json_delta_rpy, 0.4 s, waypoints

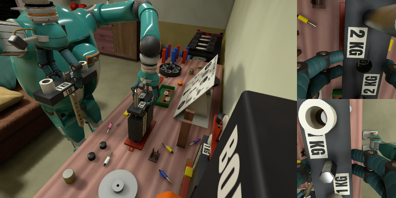R 319 -295 396, 1 -2 -100, -100 0 -1, 50, tips 0 -55 145, 12 12 145, -12 12 145. L 484 -62 209, -1 0 -100, -100 1 1, 50, tips 0 57 145, 12 -10 144, -12 -10 144. Base. Camera 675 -569 623, -28 75 -60, 93 37 4

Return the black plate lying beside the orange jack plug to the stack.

{"right": {"position": {"x": -1.0, "y": 0.7, "z": 4.8}, "rotation": {"roll": 0.0, "pitch": -0.6, "yaw": 0.0}, "grip": 0.28, "thumb": {"thumb_x": 0.0, "thumb_y": 33.1, "thumb_z": -2.5}, "index": {"index_x": 0.0, "index_y": -22.3, "index_z": -11.9}, "middle": {"middle_x": 0.0, "middle_y": -22.3, "middle_z": -11.9}}, "left": {"position": {"x": -2.0, "y": 0.5, "z": -24.4}, "rotation": {"roll": 0.0, "pitch": 0.3, "yaw": 0.0}, "grip": 0.28, "thumb": {"thumb_x": 0.0, "thumb_y": -28.5, "thumb_z": -0.4}, "index": {"index_x": 0.0, "index_y": 19.9, "index_z": -10.6}, "middle": {"middle_x": 0.0, "middle_y": 20.3, "middle_z": -10.7}}, "base": {"forward": -0.2, "left": 0.1, "turn_left": 0.0}}
